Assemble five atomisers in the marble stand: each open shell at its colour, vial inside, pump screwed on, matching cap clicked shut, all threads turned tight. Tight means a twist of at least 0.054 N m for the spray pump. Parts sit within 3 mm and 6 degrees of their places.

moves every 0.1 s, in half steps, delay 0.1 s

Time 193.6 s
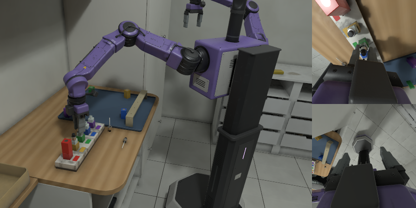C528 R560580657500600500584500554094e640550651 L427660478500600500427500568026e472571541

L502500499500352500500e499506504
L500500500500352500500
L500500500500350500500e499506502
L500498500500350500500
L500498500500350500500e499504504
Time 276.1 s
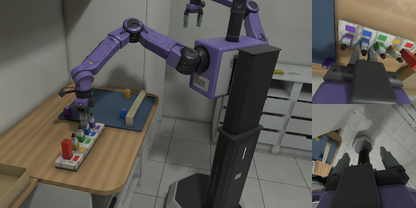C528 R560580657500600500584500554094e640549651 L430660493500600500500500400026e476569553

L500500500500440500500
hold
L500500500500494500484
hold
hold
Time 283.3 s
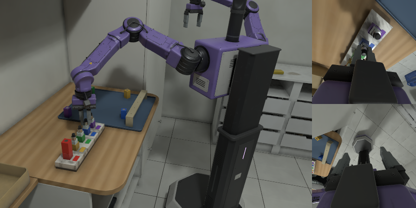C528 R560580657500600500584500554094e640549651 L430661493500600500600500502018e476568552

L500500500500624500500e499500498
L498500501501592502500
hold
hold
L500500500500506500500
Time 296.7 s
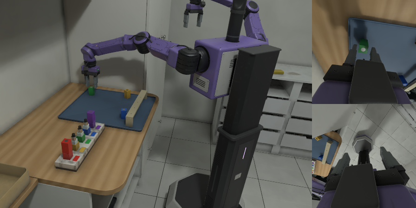C528 R560580657500600500584500554094e640550651 L412667605501600500597499476041e488589579

L496520501
L498530501
L501528502
hold
L500506500
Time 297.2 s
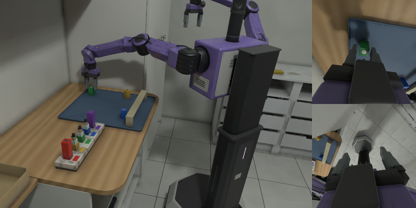C528 R560580657500600500584500554094e640550651 L412672605500600500597500477041e488592578

L500500500500500500477
hold
hold
hold
L499496498
L501474496
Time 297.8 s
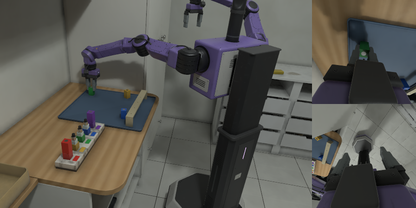C528 R560580657500600500584500554094e640550651 L412672605500600500597500477027e487592578

L503450487
L506432455
L512430418e532424518
L517442381500498500500e533424516
L518454364e527432507
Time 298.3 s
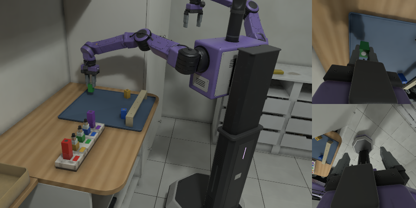C528 R560580657500600500584500554094e640550651 L413662598500600500597500477027e492581581

L520464355e518438497
L519468352499498498500e511446489
L521470351e501454483
L521470351e496460478
L521470351498498501500
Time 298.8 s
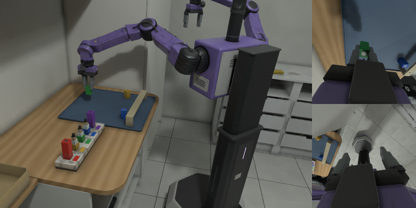C528 R560580657500600500584500554094e640550651 L416655570500600501598500478027e494570579

L521470351
L521470351e482468464
L519470353499498498500e476472459
L519470353e473478456
L519470353500496500500e470478450
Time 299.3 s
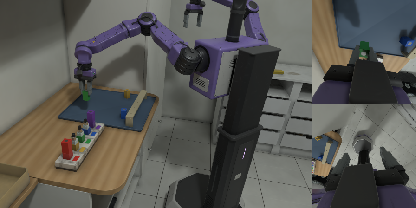C528 R560580657500600500584500554094e640550651 L420649540500600500598500479027e490563572

L519470353e469480446
L519470353e467482441
L522470355e465484435
L520470355e466488429
L519470353498498499500e466490424
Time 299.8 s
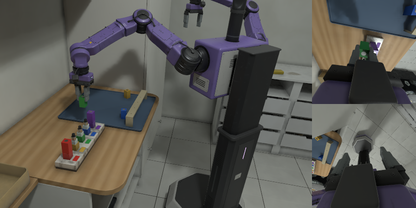C528 R560580657500600500584500554094e640550651 L423643511500600501598501480027e484559560

L519472353e465494418
L520482355e466500416
L519496366500498500500e467508418
L514524403
L509546442
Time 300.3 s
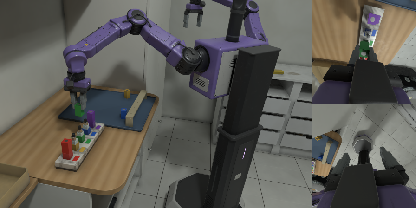C528 R560580657500600500584500554094e640550651 L427639483500600500598500481027e477559543

L504546476
hold
hold
L501500502
hold
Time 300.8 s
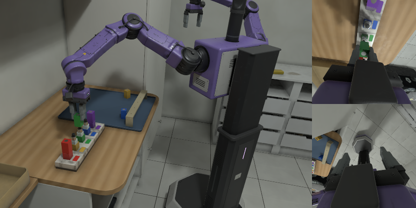C528 R560580657500600500584500554094e640550651 L427646478500600500598500482027e475562541

hold
L500502500
L501506502
L501508502500502500500
L501510502
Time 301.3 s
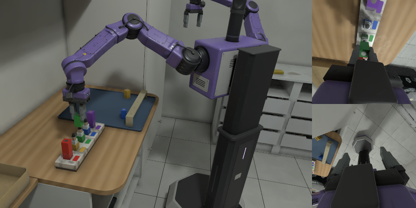C528 R560580657500600500584500554094e640550651 L427647478500600500598500482027e475562541

L500512500
L500514500
L500514500
L500514500
L502514499
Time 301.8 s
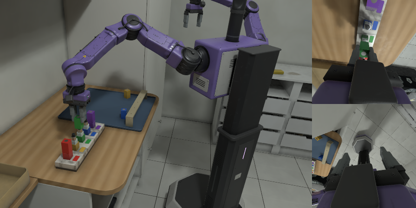C528 R560580657500600500584500554094e640550651 L427649478500600500598500481027e474563540

L502516499
L502516499
L500516500
L500514500
L500514500e495514504
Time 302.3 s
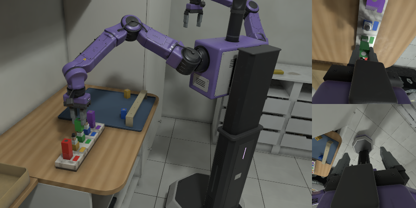C528 R560580657500600500584500554094e640550651 L427653478500600500598500481027e474564540

L500514500e495514504
L500514500e497512503
L501516502
L502516501
L502522499
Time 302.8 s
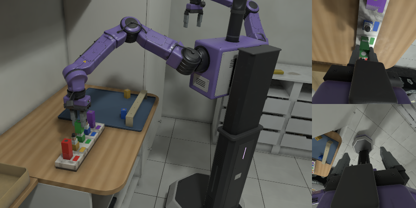C528 R560580657500600500584500554094e640550651 L428654478500600500598500481027e473566540

L500526500
L500530500
L500534500
L498522499
L502514501
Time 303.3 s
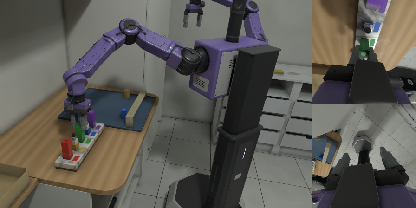C528 R559580657500600500584500554094e640550651 L427658478501600500598499481027e472568540

L502518501
L500524500
L500528500
L500532500
L500534500
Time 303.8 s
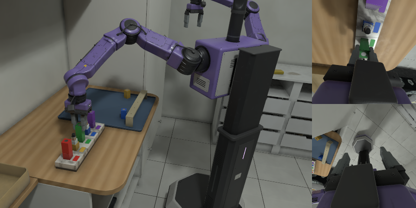C528 R561580657500600500584500554094e640550651 L428659478500600500598500481028e472568539

L499532498
L499528498
hold
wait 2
L498512499
L498502499501498498511
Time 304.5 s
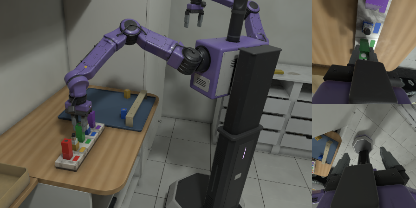C528 R561580657500600500584501554094e640550651 L428660479499600500598501481027e472569539

L498500499
hold
L500494500
hold
hold
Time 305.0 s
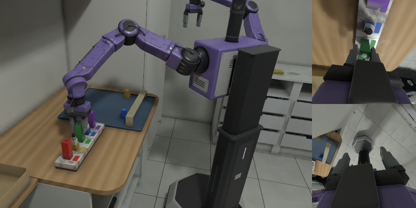C528 R560580657500600500584500554094e640550650 L428660478500600500598500481038e472568539

hold
hold
hold
hold
hold
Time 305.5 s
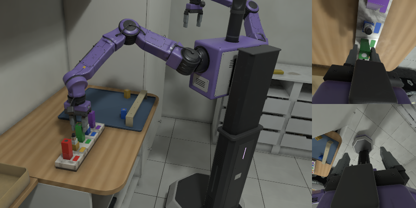C528 R560580657500600500584500554094e640550651 L427660478500600500598500481038e472568539

hold
L502464499498502501500e506488515
L505428505498500501500e515472525
L515402523498486501500
L529406546498466501503
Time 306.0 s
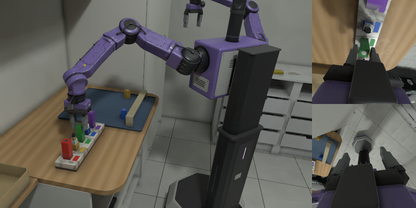C528 R559580657500600500584500554094e640549651 L428654478500600500598500481038e474565542

L548442574500442500500
L562484595500422500500e551472594
L568516612500410500500e556486603
L572530617499404498500e561494606
L575532620501402498500e567496600
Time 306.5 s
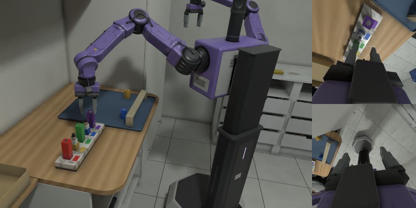C528 R560580657500600500584500554094e640549651 L438646494499600499597501525041e485558560

L577532620502402499500e573496592
L577534620502402499500e580496588
L576534618500402500500e590496583
L576534618500402500500e593496574
L574534618500404500500e599496566
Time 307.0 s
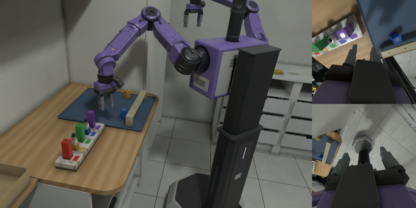C528 R560580657500600500584500554094e640549651 L453652518500600499561501579041e501558577

L574534618502404499500e600494555
L571538613502408499500e592480533
L557548586502428499500e555476510
L538554556502452499500e516476491
L520544528e492486488
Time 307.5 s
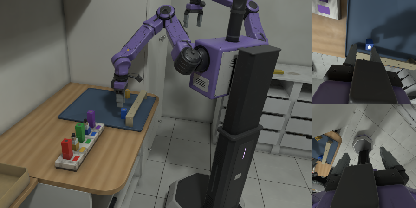C528 R560580657500600500584500554094e640550651 L465659538500600499508501600041e516555584

L506526513502490499500e489492491
hold
L501502502
hold
hold
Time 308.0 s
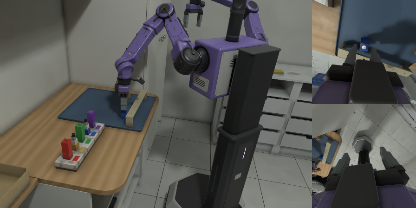C528 R560580657500600500584500554094e640549651 L468664541500600500498500600041e515554583

L500516500500498500500
L500532500
L500544500
L500544500500498500500
L500532500
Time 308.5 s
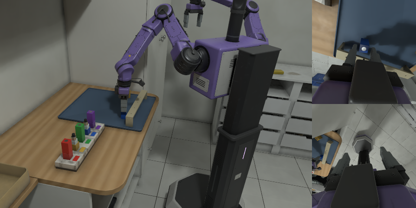C528 R560580657500600500584500554094e640550651 L468669541500600500497500600041e511556583

hold
hold
L502500499500500500477
hold
hold
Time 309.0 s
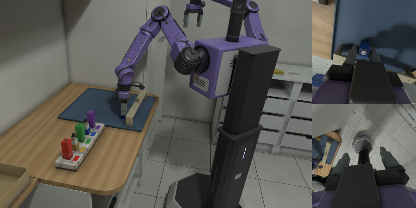C528 R560580657500600500584500554094e640549651 L468672541500600500496500600040e509557582

L500500500
L500496500
L498474499e517492501
L493448491e527480499
L475424470500504500500e516472489
L457412441500508500500e491472474
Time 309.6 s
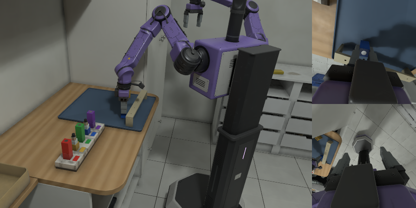C528 R560580657500600500584500554094e640550651 L467668541500600500496500600027e512555582

L437416416500512500500e462476461
L426424398500512500500e442484450
L420430391498514501500e433490444
L418434390498514501500e429492439
L418434390498514501500e429494432
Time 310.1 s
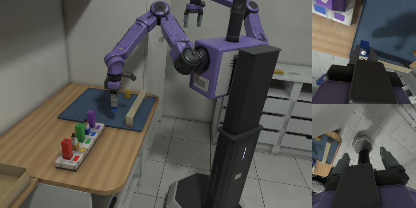C528 R560580657500600500584500554094e640550651 L454652524500600500504500600027e502551573

L420434391498514501500e432496428
L419434390498514501500e437498422
L420438391498514501500e440500417
L424464399500512500500e437510416
L434496411500510500500e439522422
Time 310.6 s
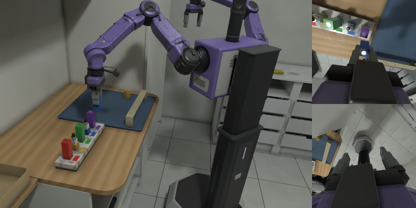C528 R560580657500600500584500554094e640550651 L438639503501600500514500599027e489550557

L454534438
L474556466499504502500
L491550490499502502500
hold
hold
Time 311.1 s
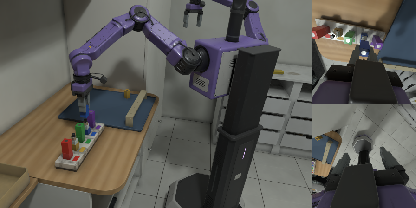C528 R559580657500600500584500554094e640550651 L430645492500600500518500598027e481555549

hold
hold
hold
L499502498500502500500
L501506498500504500500
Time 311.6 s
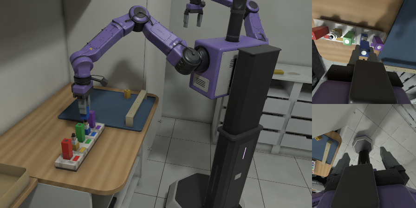C528 R560580657500600500584500554094e640550651 L430646493500600500518500598027e481555549

L503510497
L503512497
L501512498
L500514500
L500514500
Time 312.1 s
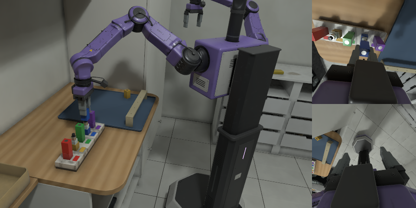C528 R560580657500600500584500554094e640550651 L431648492500600500520500598027e481556549

L500514500
L502514499
L500514500
L500516500
L500516500
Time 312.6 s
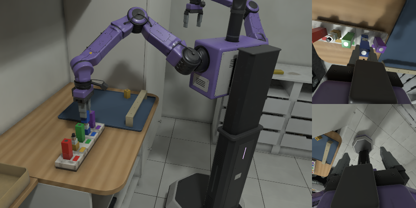C528 R560580657500600500584500554094e640550651 L431651492500600500520500598027e480557548

L500516500
L502514499e494512502
L500514500
L500514500
L501516502
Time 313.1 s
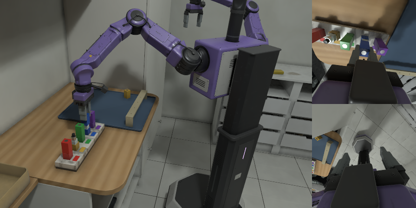C528 R560580657500600500584500554094e640550651 L431654492500600500520500598027e479559548

L501516502
L502514499
L502514499
L502514499
L500516500500498500500
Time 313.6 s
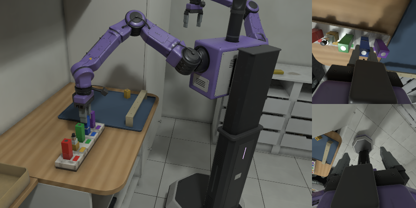C528 R560580657500600500584500554094e640550651 L431657492500600500520500598027e478560548

L500516500
L500516500
L500520500
L500524500
L500530500
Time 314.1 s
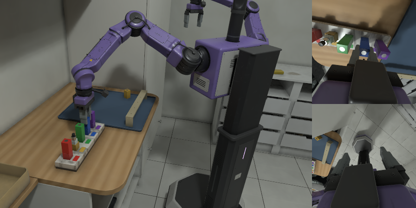C528 R561580657500600500584500554094e640550651 L431658492499600499519501598027e477561547

L500534500
L499534498
L499534498
hold
hold
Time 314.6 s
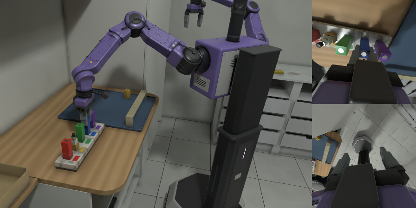C528 R561580657500600500584500554094e640550651 L431660492499600499519501598028e477562547

hold
L498514499501500498500
L498502501503500497511
L498500501
hold
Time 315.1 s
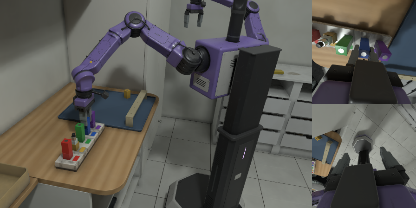C528 R560580657500600500584500554094e640550651 L431661492500600501519499598038e477561546

hold
L502490501
L502470499e507492509
L501450504e515480517
L507428525500504500500e531466535
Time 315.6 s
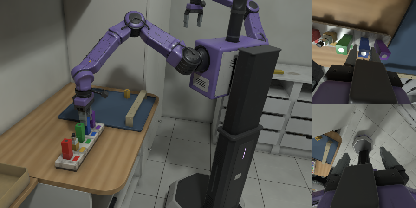C528 R560580657500600500584500554094e640550651 L431658492500600501519499598038e477561546

L516424556500508500503
L530446591500514500500
L539478618500516500500
L543504633499518498500e568482587
L543518640499520498500e570490586
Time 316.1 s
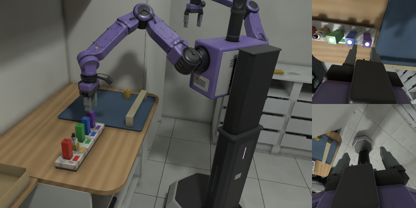C528 R560580657500600500584500554094e640549651 L435648506500600501526500597041e486553556

L543522640499520498500e572496582
L545522641502520499500e575496575
L545520641502520499500
L545520641502520499500
L545520641501520498500
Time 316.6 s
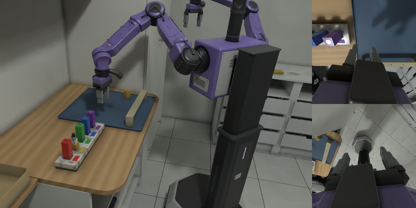C528 R560580657500600500584500554094e640549651 L445652537500600500540500592041e504552575

L544520642501520498500e579506553
L545520641501520498500e575502539
L545520641500520500500e566488521
L545520641500520500500e549472499
L545520641502520499500e534466487
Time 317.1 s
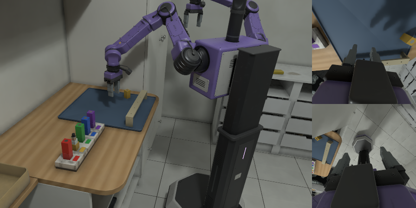C528 R560580657500600500584500554094e640549651 L454656565501600500552500585041e518551582

L543520640502520499500e520470484
L543520640502520499500e510478485
L544520642502520499500e503486489
L542522636502520499500e494496493
L534536607502516499500e481508499
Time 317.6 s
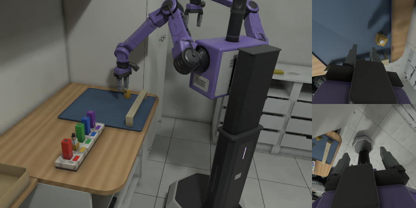C528 R560580657500600500584500554094e640549651 L462660590501600500562499578041e521547580

L522546573e475520507
L512542536e477520508
L504526515502502499500
hold
hold
